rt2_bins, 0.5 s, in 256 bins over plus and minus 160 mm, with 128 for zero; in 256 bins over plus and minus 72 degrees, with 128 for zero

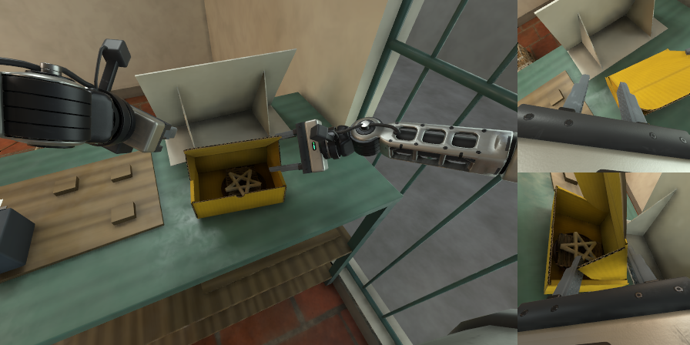R 498 -131 946, 39 82 -43, 74 0 67, 61. L 495 98 1067, 73 -21 -65, -50 -81 -30, 43. Base. Head -12 49. Camera 116 -15 1329, 65 -14 -75, -21 -98 0

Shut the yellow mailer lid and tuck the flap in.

0 128 128 128 128 128 128 137 125 50 142 156 139 80 150 128 128 128 128 128
